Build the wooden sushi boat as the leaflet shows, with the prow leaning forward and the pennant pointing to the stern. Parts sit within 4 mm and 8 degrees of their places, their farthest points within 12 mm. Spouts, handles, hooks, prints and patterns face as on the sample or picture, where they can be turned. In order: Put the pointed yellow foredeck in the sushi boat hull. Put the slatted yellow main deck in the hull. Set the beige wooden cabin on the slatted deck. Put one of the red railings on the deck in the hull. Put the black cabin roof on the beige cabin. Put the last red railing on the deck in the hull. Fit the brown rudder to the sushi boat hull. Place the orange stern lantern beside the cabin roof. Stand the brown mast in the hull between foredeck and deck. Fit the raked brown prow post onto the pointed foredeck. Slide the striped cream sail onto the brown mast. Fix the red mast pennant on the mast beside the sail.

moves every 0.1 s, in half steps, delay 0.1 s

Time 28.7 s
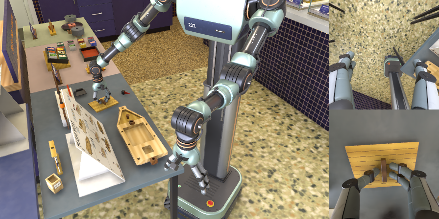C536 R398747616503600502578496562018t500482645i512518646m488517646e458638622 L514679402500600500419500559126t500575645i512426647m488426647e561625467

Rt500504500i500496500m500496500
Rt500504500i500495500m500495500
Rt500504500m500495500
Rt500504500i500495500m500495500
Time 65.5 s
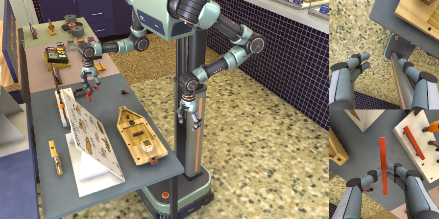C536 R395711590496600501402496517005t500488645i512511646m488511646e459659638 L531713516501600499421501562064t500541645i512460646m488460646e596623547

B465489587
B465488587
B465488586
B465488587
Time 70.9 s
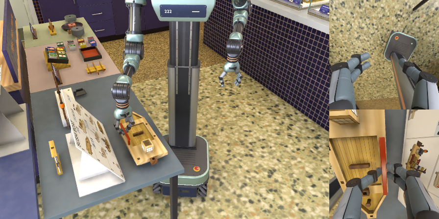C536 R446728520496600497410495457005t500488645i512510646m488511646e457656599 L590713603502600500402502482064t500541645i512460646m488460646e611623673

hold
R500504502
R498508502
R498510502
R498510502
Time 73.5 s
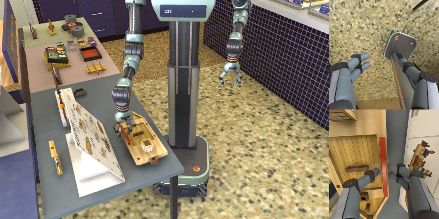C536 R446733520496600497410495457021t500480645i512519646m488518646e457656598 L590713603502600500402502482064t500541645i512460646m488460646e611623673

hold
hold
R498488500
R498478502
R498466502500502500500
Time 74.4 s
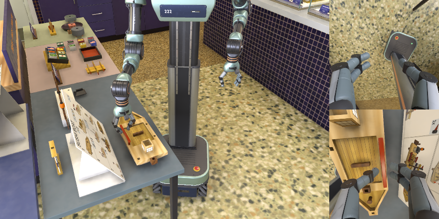C536 R445723521495600497407495464023t500480645i512520647m488519647e456657602 L591713603502600500402502482064t500541645i512460646m488460646e611623673

R453482566500526500500
R442490582500526500500
R437498587500524500500
R436504591502524500500
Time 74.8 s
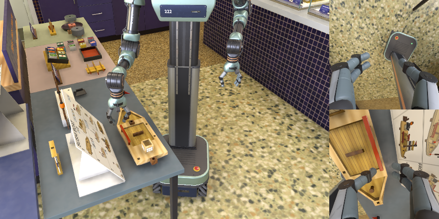C536 R435720535494600498402494482034t500474645i512525647m488525647e445658617 L590713603502600500402502482064t500541645i512460646m488460646e611623673

R435506589502526500500
R435506589500528500500
R437508589500528500500
R437508589500528500500
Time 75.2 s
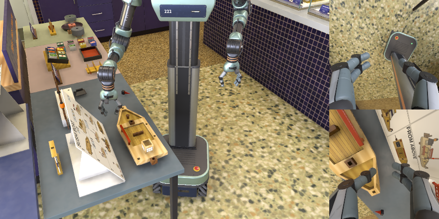C536 R421721553494600499400494500034t500474645i512525647m488525647e429652634 L590713603502600500402502482064t500541645i512460646m488460646e611623673

R435508589500530500500
R435506589500530500500
R437506589500528500500
R437506589502528500500
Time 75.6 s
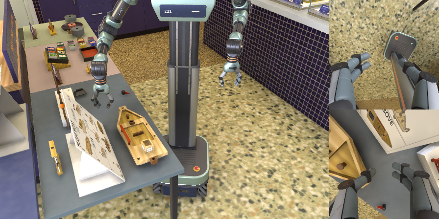C536 R408723572494600500402494521034t500474645i512525647m488525647e412637648 L590713603502600500402502482064t500541645i512460646m488460646e611623673

R435508589502528500500
R438508585500528500500
R439506587500528500500
R439506587500528500500
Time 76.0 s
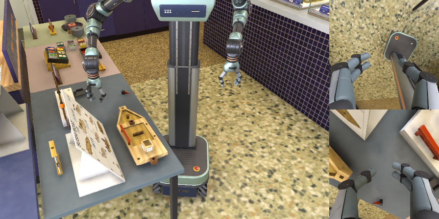C536 R395725590494600502409494540034t500474645i512525647m488525647e398616653 L590713603502600500402502482064t500541645i512460646m488460646e611623673

R435506589500528500500
R437506587500528500500
R437506587502528500500
R437506587502528500500
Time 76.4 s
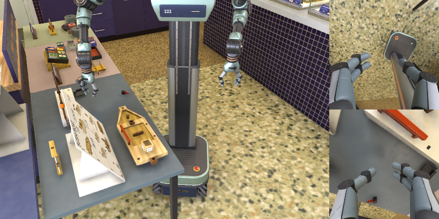C536 R381726609495600503419494558034t500474645i512525647m488525647e390600650 L590713603502600500402502482064t500541645i512460646m488460646e611623673

R437506589500528500500
R439506587500526502500
R439506587500524502500
R439510587500522500500
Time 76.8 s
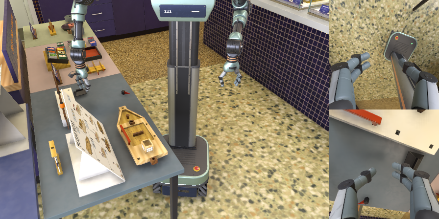C536 R368728627495600504432494573034t500474645i512525647m488525647e389597651 L590713603502600500402502482064t500541645i512460646m488460646e611623673

R440512584500522500500
R450514570500524500500
R462516556502524500500
R478516533502520500500
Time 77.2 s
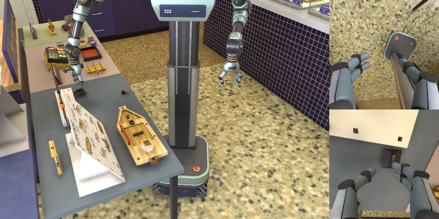C536 R356731644497600505445494583034t500474645i512525647m488525647e395605658 L590713603502600500402502482064t500541645i512460646m488460646e611623673

R490512514500516502500
hold
R502500500
hold
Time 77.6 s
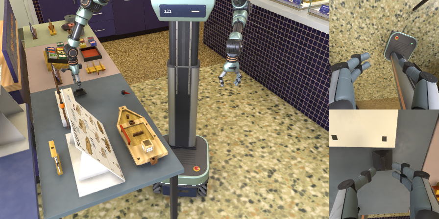C536 R354733647497600505453494588034t500474645i512525647m488525647e397608659 L590713603502600500402502482064t500541645i512460646m488460646e611623673

hold
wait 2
R503498495
hold
hold
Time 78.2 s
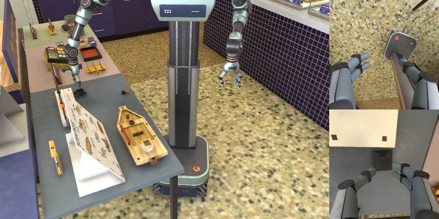C536 R354734647496600505453494588034t500474645i512525647m488525647e397608659 L590713603502600500402502482064t500541645i512460646m488460646e611623673

hold
R500506500502502498500
R498518500
R500534498
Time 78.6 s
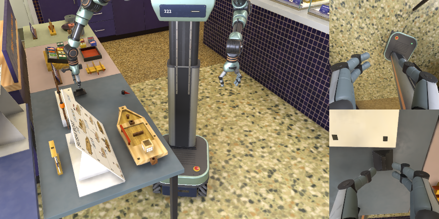C536 R354735647498600506453494588034t500474645i512525647m488525647e398612659 L590713603502600500402502482064t500541645i512460646m488460646e611623673

R502544498t500503501i500497500m500497500
R502538498t500504499i500496499m500496499
R502526500t500502500i500497500m500497500
R502512500t500505499i500495499m500495499
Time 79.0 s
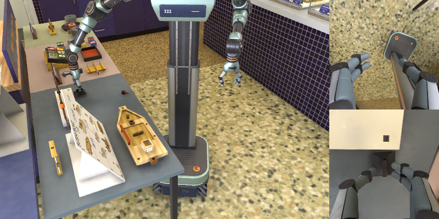C536 R354743647498600506453494588029t500476645i512523646m488523646e403623656 L590713603502600500402502482064t500541645i512460646m488460646e611623673

Rt500511497i500492498m500492498
Rt500502500i500499500m500499500
Rt500501501i500498501m500498501
Rt500500502i500498501m500498501
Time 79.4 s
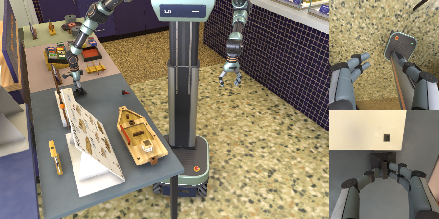C536 R354744647498600506453494588018t500483644i512518645m488518645e404623656 L590713603502600500402502482064t500541645i512460646m488460646e611623673

Ri500497501m500497501
Rt500504500i500496500m500496500
Rt500504500i500496500m500496500
Rt500504500i500495500m500495500
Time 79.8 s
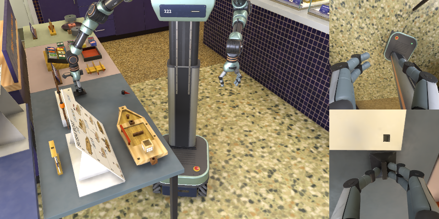C536 R354744647498600506453494588014t500484645i512516646m488515647e404623656 L590713603502600500402502482064t500541645i512460646m488460646e611623673

Rt500504500i500495500m500495500
Rt500499500i500495500m500495500
Rt500505498i500497498m500497498
Rt500514494i500491496m500491496
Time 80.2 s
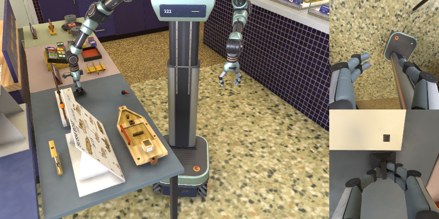C536 R354744647498600506453494588009t500485646i512512647m488512647e404623656 L590713603502600500402502482064t500541645i512460646m488460646e611623673

Rt500523488i500485492m500485492
Rt500523487i500484492m500483492
Rt500523488i500482492m500482492
Rt500522489
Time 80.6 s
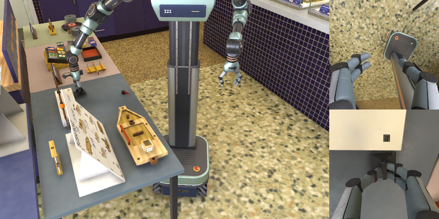C536 R354744647498600506453494588006t500488644i512512646m488512646e404623656 L590713603502600500402502482064t500541645i512460646m488460646e611623673

hold
hold
R500490502
R498480509
R496468513
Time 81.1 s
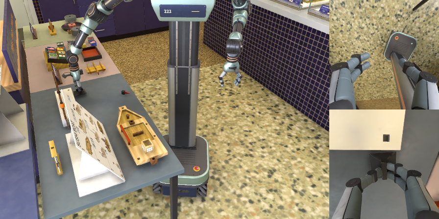C536 R354742648498600506453494588006t500488644i512512646m488511646e403621657 L590713603502600500402502482064t500541645i512460646m488460646e611623673

R497462517
R495458517
R495456517
R495456515
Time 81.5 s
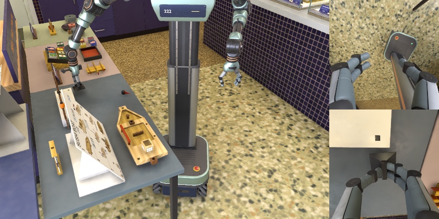C536 R352734651497600506453494588006t500488644i512512646m488511646e398611659 L590713603502600500402502482064t500541645i512460646m488460646e611623673

R497458515
R498466511
R504476501500498500500
R519490482500494500500
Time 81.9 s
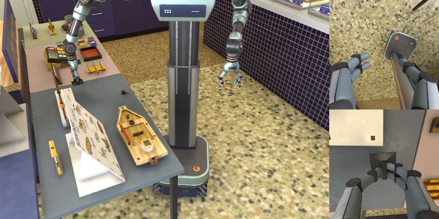C536 R352728654497600506453494588006t500488644i512512646m488511646e394601658 L590713603502600500402502482064t500541645i512460646m488460646e611623673

R533504461500490500500
R548512440500484500500
R559510426500480500500
R568504416500478500500
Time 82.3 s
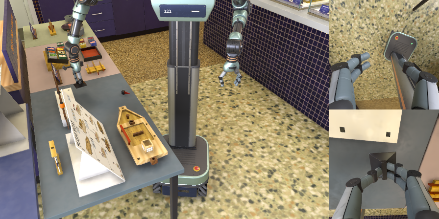C536 R360729643497600506444494583006t500488644i512512646m488511646e392599656 L590713603502600500402502482064t500541645i512460646m488460646e611623673

R570498416500480500500
R570492416500480500500
R570486416500478500500
R570480416500478500500
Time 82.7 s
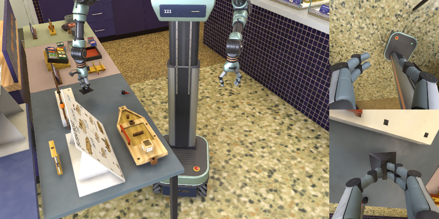C536 R374728626496600505432494573006t500488644i512512646m488511646e389597651 L590713603502600500402502482064t500541645i512460646m488460646e611623673

R570474416500478498500
R564472419500480498500
R565470423500480500500
R557474432498482500500
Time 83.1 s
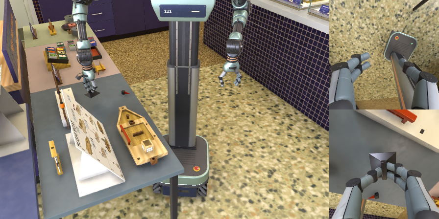C536 R388723608496600504422494562006t500488644i512512646m488511646e388596646 L590713603502600500402502482064t500541645i512460646m488460646e611623673

R547480445498484500500
R530492464500490500500
R520500478500494500500
R510504490
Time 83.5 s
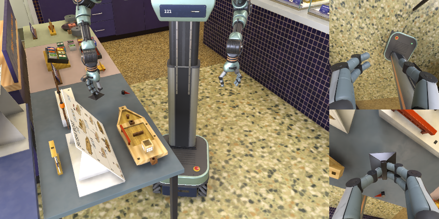C536 R395721600495600504417494555006t500488644i512512646m488512646e391603650 L590713603502600500402502482064t500541645i512460646m488460646e611623673

hold
hold
R502498500
hold
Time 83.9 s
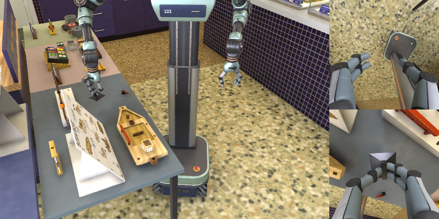C536 R395721599495600504417494555006t500488644i512512646m488511646e391605651 L590713603502600500402502482064t500541645i512460646m488460646e611623673

B500501500
B500510500
B499525500
B498538500
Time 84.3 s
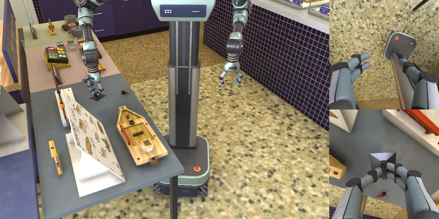C536 R398722599496600503417495555006t500488644i512512646m488511646e396604650 L593712603503600500402502482064t500541645i512460646m488460646e616623672

B497540501
B498532501
B499516500
hold
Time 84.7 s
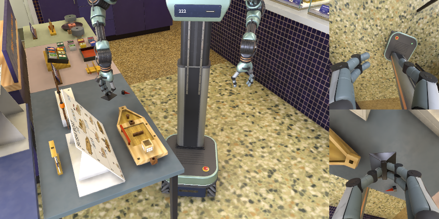C536 R416720598494600504417493555006t500488644i512512646m488511646e409604649 L611714602500600500402500482064t500541645i512460646m488460646e629623672

hold
hold
hold
hold
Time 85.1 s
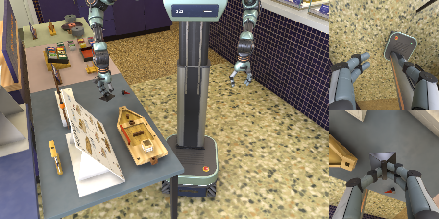C536 R410723599496600503417495555006t500488644i512512646m488511646e408604650 L605712602503600500402502482064t500541645i512460646m488460646e627623672

hold
hold
hold
hold
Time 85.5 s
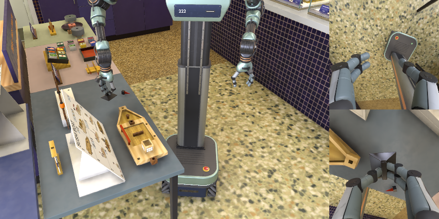C536 R413721599495600504417494555006t500488644i512512646m488511646e408604650 L608713602501600500402501482064t500541645i512460646m488460646e628623672

hold
R504498491500498500500
R517494481500494500500
R528492464500490500500
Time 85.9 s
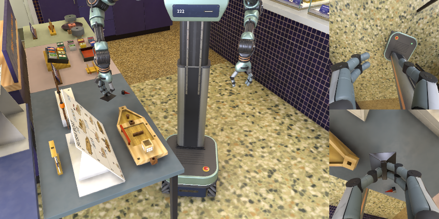C536 R413721597495600503416494553006t500488644i512512646m488511646e409606650 L607713602502600500402502482064t500541645i512460646m488460646e628623672

R535494449500486502500
R544494431500480502500
R552492417500476500500
R556490410500474500500
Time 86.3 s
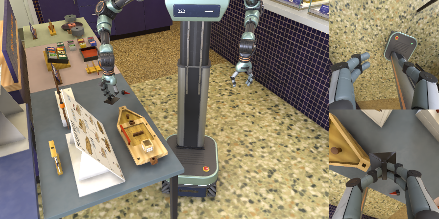C536 R422720584495600503409494542006t500488644i512512646m488511646e420625652 L607713602502600500402502482064t500541645i512460646m488460646e628623672

R556490408500474500500
R560490405500474500500
R560492407500474502500
R558492410500474502500
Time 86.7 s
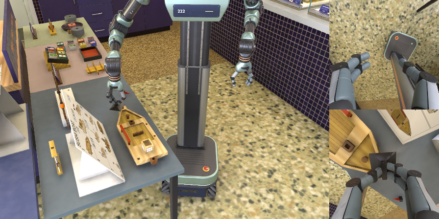C536 R433718564494600502403494524006t500488644i512512646m488512646e438646641 L607713602502600500402502482064t500541645i512460646m488460646e628623672

R558490408500474500500
R558490408500474500500
R556492410498474500500
R556492410498472502500
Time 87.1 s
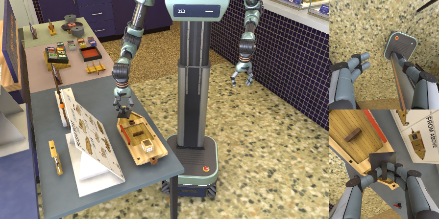C536 R445717545494600501400494505006t500488644i512512646m488511646e456657623 L607713602502600500402502482064t500541645i512460646m488460646e628623672

R556490410500474502500
R558490410500474500500
R556490410500474500500
R556492410498476500500
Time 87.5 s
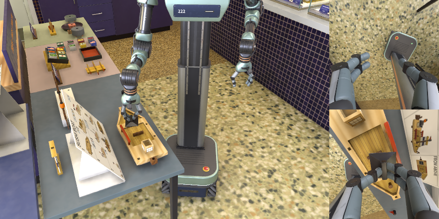C536 R457715526493600500401493486006t500488644i512512646m488511646e470658605 L607713602502600500402502482064t500541645i512460646m488460646e628623672

R556492410498478500500
R556494410498480500500
R553496415500480500500
R546500428500478500500
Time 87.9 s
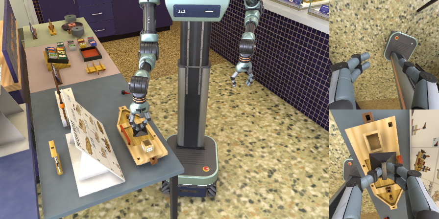C536 R469715507493600499405493471006t500488644i512512646m488512646e479652587 L607713602502600500402502482064t500541645i512460646m488460646e628623672

R538504442498478500500
R522510465498480500500
R511510484498484500500
R502506498
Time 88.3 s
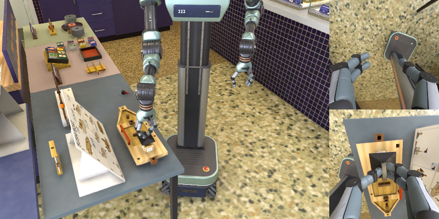C536 R474716498493600498410492458006t500488644i512512646m488511646e482647578 L607713602502600500402502482064t500541645i512460646m488460646e628623672

hold
hold
hold
hold
hold
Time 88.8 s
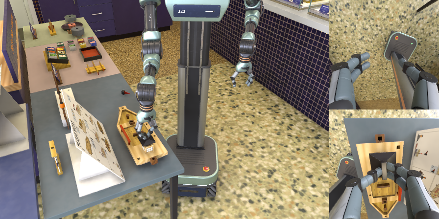C536 R474717498493600497410492457006t500488644i512512646m488511646e482647578 L607713602502600500402502482064t500541645i512460646m488460646e628623672

R499498504
R497498505
R497498505500498500500
hold
hold
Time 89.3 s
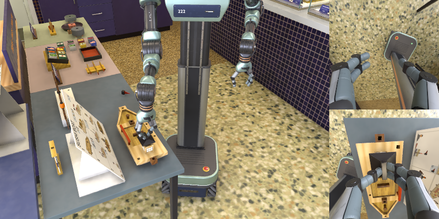C536 R474717499493600497410492456006t500488644i512512646m488511646e482647579 L607713602502600500402502482064t500541645i512460646m488460646e628623672

hold
R500500502
R502502502
R504504499
R506506499
